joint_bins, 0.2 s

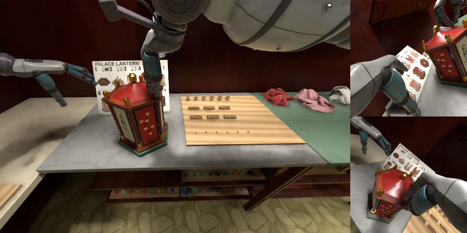R joints 145 34 -81 124 78 -84 72, 613 52 266, 1 3 -100, 94 34 2, 3, tips 21 45 153, 34 65 155, 9 71 155. L joints 113 82 -63 106 115 -50 -28, 725 395 206, 25 -24 -94, -66 66 -35, 119, tips 22 14 152, 30 -130 154, 6 -130 154. Torso joints 272. Base. Head -1 39. Camera 266 -2 432, 78 -2 -63, -2 -100 0

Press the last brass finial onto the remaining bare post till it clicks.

127 128 128 128 127 128 128 0 126 115 134 130 134 131 129 136 132 128 128 128 128 128 128 128 255 128 128 128 128 128 128 128 128 128 128 128 128 128 128 128
